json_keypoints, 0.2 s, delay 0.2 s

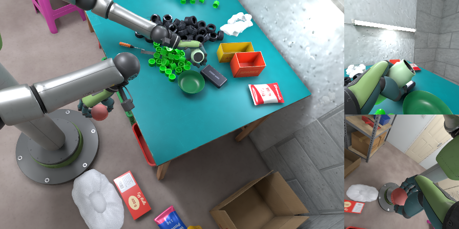R 476 83 226, 0 0 -100, -69 -72 0, 45, tips 15 18 124, 21 79 125, 5 78 126, -12 71 122, -28 73 109. L 653 545 95, 74 -22 -63, -58 -68 -45, 5, tips 16 -33 122, 21 -59 123, 4 -47 121, -12 -51 119, -28 -66 108. Camera 782 -126 953, -12 41 -91, 86 49 10
{"right": {"points": [476.1, 83.4, 346.2, 499.0, 106.8, 226.3, 453.9, 59.9, 226.1], "thumb": [14.7, 18.1, 124.1], "index": [21.0, 78.7, 125.4], "middle": [4.7, 77.5, 126.2], "ring": [-12.4, 70.6, 121.8], "little": [-27.8, 72.6, 109.4]}, "left": {"points": [563.5, 571.7, 170.5, 645.7, 536.7, 89.4, 660.0, 553.6, 100.5], "thumb": [16.0, -33.0, 121.6], "index": [21.5, -58.8, 123.0], "middle": [4.1, -46.8, 121.4], "ring": [-12.3, -51.1, 119.4], "little": [-27.9, -65.7, 108.0]}}

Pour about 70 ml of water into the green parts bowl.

{"right": {"points": [475.8, 83.3, 346.3, 493.6, 101.3, 226.3, 458.9, 65.2, 226.2], "thumb": [17.0, 56.0, 111.1], "index": [20.3, 53.4, 119.3], "middle": [5.3, 61.8, 121.8], "ring": [-12.5, 70.5, 121.9], "little": [-27.7, 72.4, 109.4]}, "left": {"points": [560.7, 569.9, 171.0, 642.7, 539.6, 88.2, 654.4, 553.1, 97.3], "thumb": [18.4, -58.1, 112.5], "index": [20.5, -49.0, 119.8], "middle": [4.1, -46.8, 121.9], "ring": [-12.0, -49.3, 118.6], "little": [-28.3, -64.8, 107.9]}}
